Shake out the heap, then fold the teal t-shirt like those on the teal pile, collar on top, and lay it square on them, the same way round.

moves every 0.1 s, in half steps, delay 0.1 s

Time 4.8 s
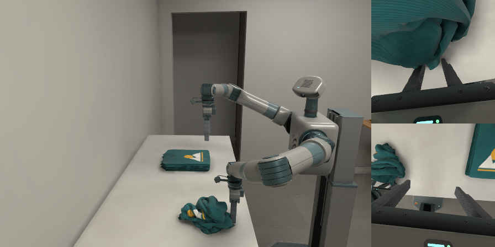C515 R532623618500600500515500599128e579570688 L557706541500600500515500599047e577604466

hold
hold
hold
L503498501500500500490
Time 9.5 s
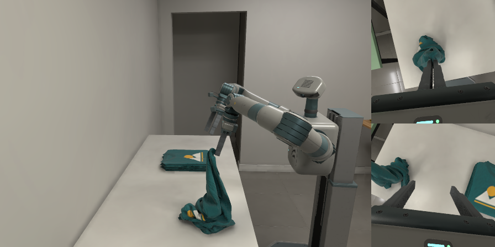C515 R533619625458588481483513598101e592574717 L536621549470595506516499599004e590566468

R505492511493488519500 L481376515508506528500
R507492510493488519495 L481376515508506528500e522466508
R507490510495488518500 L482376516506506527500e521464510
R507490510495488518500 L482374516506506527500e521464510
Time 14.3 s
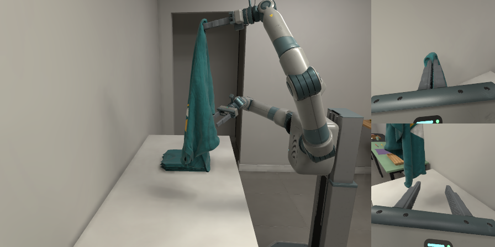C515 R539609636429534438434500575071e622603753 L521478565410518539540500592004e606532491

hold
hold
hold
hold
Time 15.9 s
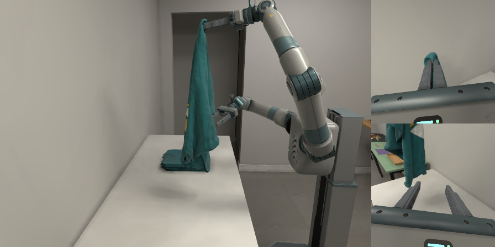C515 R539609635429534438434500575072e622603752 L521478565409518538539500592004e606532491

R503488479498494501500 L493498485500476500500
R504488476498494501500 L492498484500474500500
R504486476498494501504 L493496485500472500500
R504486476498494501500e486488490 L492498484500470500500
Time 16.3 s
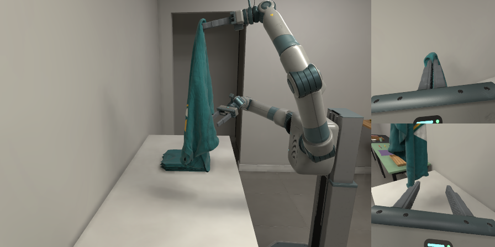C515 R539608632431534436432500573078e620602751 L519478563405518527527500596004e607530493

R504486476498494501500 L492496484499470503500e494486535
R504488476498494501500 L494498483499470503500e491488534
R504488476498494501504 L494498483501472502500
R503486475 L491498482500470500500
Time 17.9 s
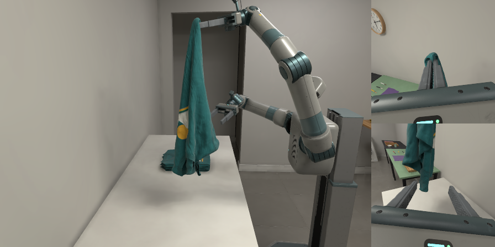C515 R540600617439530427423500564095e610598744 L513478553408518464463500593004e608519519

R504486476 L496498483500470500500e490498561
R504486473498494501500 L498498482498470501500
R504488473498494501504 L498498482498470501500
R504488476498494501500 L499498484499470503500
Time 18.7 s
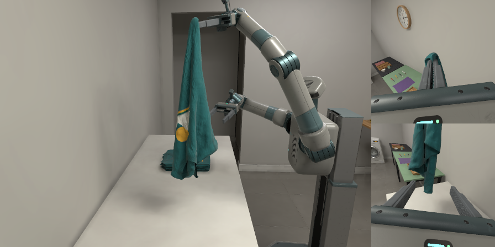C515 R540597610443528423419500559099e605596740 L511478549424518438437500577004e605519538

hold
hold
hold
R502498496 L503498498
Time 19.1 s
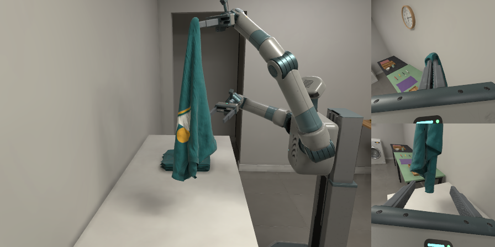C515 R540596609444527422419501558099e605596740 L511478548426517435434500575004e604519541

hold
R501498494
hold
hold
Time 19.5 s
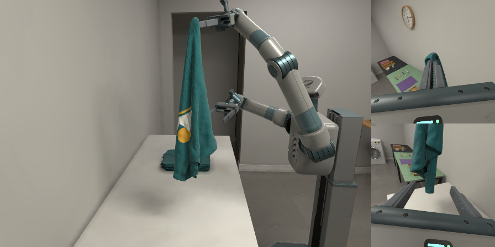C515 R540596609444527422419501558099e604596740 L511478548426517435434500575004e604519541

hold
hold
hold
hold
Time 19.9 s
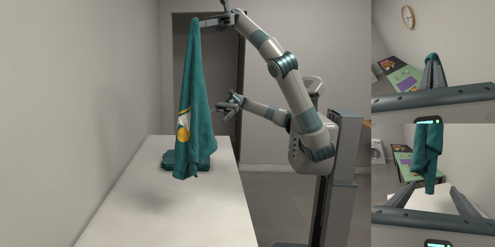C515 R540596609444527422419501558099e604596739 L511478548426517435434500575004e604519541

hold
hold
hold
hold
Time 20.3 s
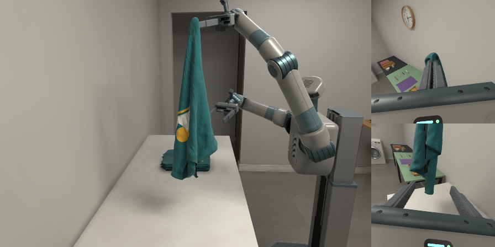C515 R540596609444527422419501558099e604596739 L511478548426517435434500575004e604519541

hold
hold
hold
hold
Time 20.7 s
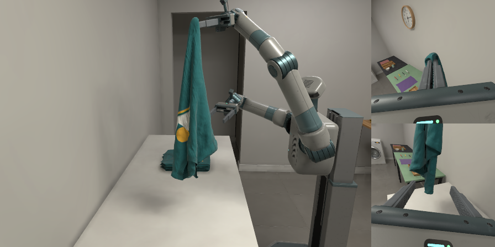C515 R540596609444527422419501558099e604596739 L511478548426517435434500575004e604519541

hold
hold
hold
hold
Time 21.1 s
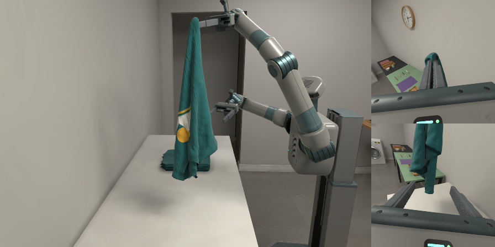C515 R540596609444527422419501558099e604596739 L511478548426517435434500575004e604519541

hold
hold
hold
R499494484498500504500
R493488471490498507493
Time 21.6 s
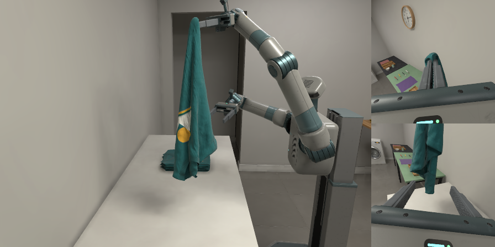C515 R540596609444527422419501558099e604596739 L511478548426517435434500575004e604519541

R486480452483496511500
R480474439478494514495
R476470430475494516500
R475468428475494516495
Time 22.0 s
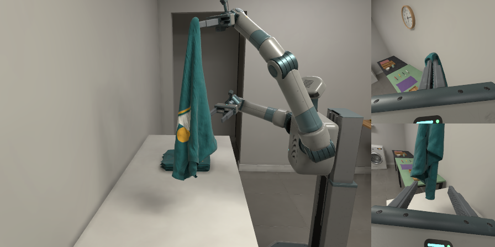C515 R538594603444519419418501557087e599601736 L511478548426517435434500575004e604519541

R475468428473494517500
R476468430473492517495
R476470430473492517500
R477468431473492517495
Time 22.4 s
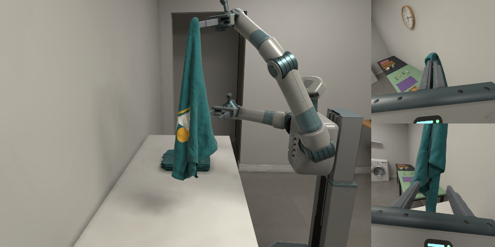C515 R533589591446503416416501554077e589613726 L511478548426517435434500575004e604519541

R477470431473494517500
R478470433473494517500e458608406
R482474443476496515500e466600407
R486480457480496510500e478582426
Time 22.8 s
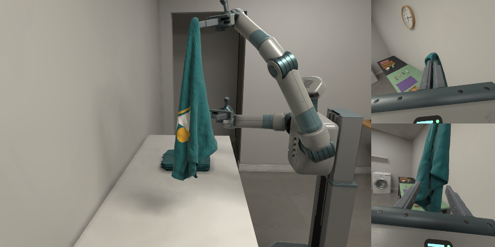C515 R529584580451485414413500550072e581628713 L511478548426517435434500575004e604519541

R494486475e488552453
R498492489495500503497
R501496497498500501497
hold
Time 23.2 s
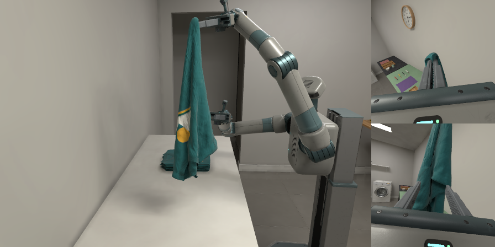C515 R527582575453476415412500548069e578638704 L511478548426517435434500575004e604519541

hold
hold
R504498500
hold
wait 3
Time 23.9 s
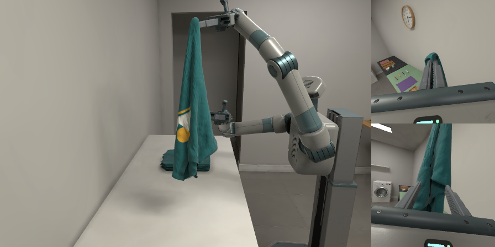C515 R527582575453476415412500548069e578639703 L511478548426517435434500575004e604519541

R503498501
R504498502
hold
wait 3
R499500491497498502496
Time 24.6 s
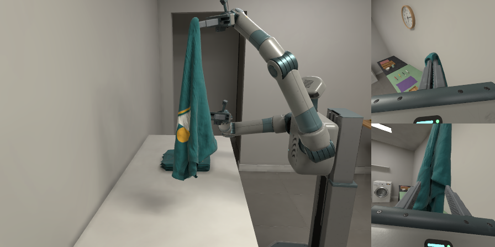C515 R527582575453476415412500548069e578639704 L511478548426517435434500575004e604519541

R495502484493498504487e497534473
R491504475487494506500e497552459
R487506468484492508491e497564444
R482508464482492509500e498562442
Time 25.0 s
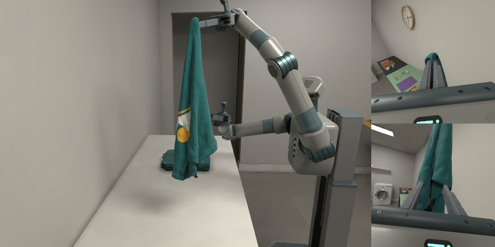C515 R526583572455472415411500546047e578643700 L511478548426517435434500575004e604519541

R483508463480492510491e500558441
R483508463480492510500
R484508465480492510496
R487508468484492508500
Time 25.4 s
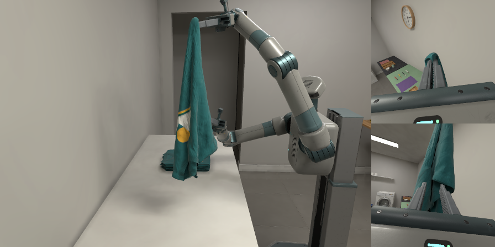C515 R522584566462460417409500542034e577652691 L511478548426517435434500575004e604519541

R491504475487494506500
R496502486
hold
hold
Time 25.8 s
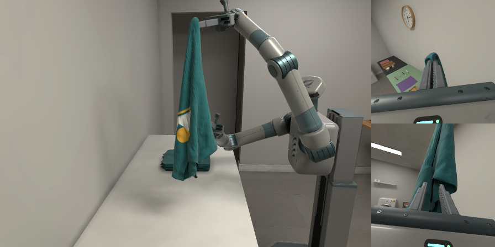C515 R520585562466454418408500539034e577656685 L511478548426517435434500575004e604519541

hold
R500494496
R497490488498500501495
R492484477
R492480469500500500497
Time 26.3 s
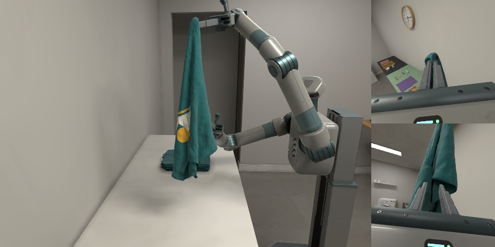C515 R520585562466453418408500539029e577656684 L511478548426517435434500575004e604519541

R491474468
R490472470
R493466474
R493464478
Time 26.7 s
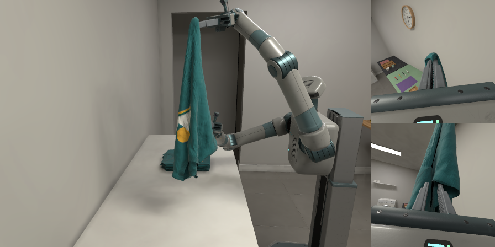C515 R518582557466453418408500539026e575653679 L511478548426517435434500575004e604519541

R495460482
R496458483
R498462489
R500472493
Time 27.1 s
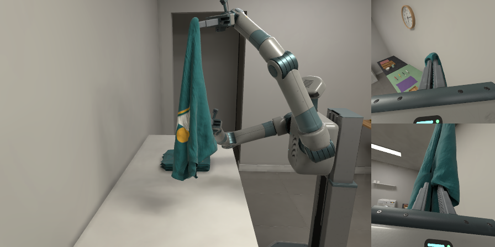C515 R516576553466453418408500539026e572648675 L511478548426517435434500575004e604519541

R502482496
hold
hold
hold
